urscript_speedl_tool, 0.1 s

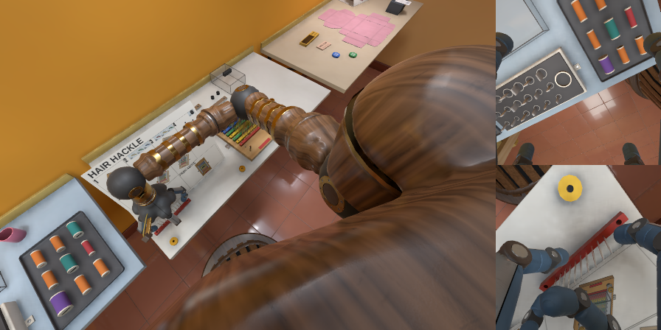R -296 711 184, 0 100 0, -78 0 62, 0, tips 0 -30 179, 70 0 179, 0 -26 114, -70 0 179. L -723 431 -98, 0 100 0, 44 0 90, 195, tips 0 110 179, 110 0 179, 0 -110 179, -110 0 179. Base. Camera 767, 0 88 48, 100 0 0

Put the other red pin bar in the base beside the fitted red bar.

speedl(in_tool([0.000, 0.000, 0.000, 0.00, 0.00, 0.00]), a=5) # right
rq_move(255) # right
set_thumb([0.000, 0.000, 0.000]) # right
set_index([0.000, 0.000, 0.000]) # right
set_middle([0.000, 0.000, 0.000]) # right
set_ring([0.000, 0.000, 0.000]) # right
speedl(in_tool([0.000, 0.000, 0.000, 0.00, 0.00, 0.00]), a=5) # left
rq_move(0) # left
set_thumb([0.000, 0.000, 0.000]) # left
set_index([0.000, 0.000, 0.000]) # left
set_middle([0.000, 0.000, 0.000]) # left
set_ring([0.000, 0.000, 0.000]) # left
set_base([0.000, 0.000, 0.00])
